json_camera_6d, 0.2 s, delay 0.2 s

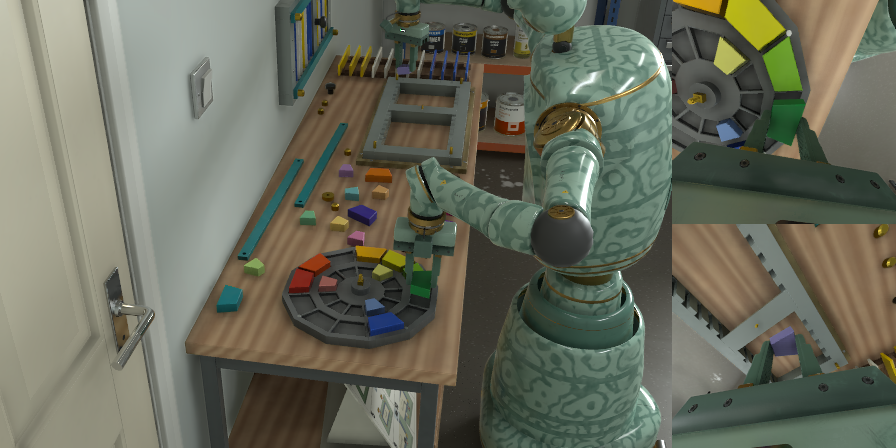R 193 -440 2261, 1 84 54, -84 -29 47, 32. L 164 104 1556, -1 85 53, 98 11 -16, 36. Base. Camera 973, -1 -85 -53
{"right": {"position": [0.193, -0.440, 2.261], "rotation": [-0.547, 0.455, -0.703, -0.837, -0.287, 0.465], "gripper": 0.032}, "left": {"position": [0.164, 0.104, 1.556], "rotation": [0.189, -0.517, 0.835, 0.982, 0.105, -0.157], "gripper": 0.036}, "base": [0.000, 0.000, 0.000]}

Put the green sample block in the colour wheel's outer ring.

{"right": {"position": [0.193, -0.440, 2.261], "rotation": [-0.547, 0.455, -0.703, -0.837, -0.287, 0.465], "gripper": 0.019}, "left": {"position": [0.164, 0.121, 1.568], "rotation": [0.175, -0.517, 0.838, 0.985, 0.085, -0.153], "gripper": 0.024}, "base": [0.000, 0.000, 0.000]}
